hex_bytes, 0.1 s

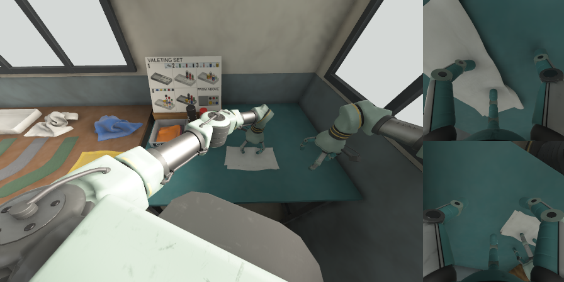R 447 523 340, -1 100 0, -100 0 8, 100, tips 0 -58 147, 51 29 147, -50 29 147. L 214 633 473, -1 100 0, 7 0 100, 99, tips 0 84 146, 39 -23 147, -39 -22 147. Base. Head 22 50. Camera 653, 0 77 64, 100 0 0

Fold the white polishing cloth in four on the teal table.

8008008008008008004AD8008008008008008008008008007FF7FE8178008008004C1800800800800800800800800800800800800800800
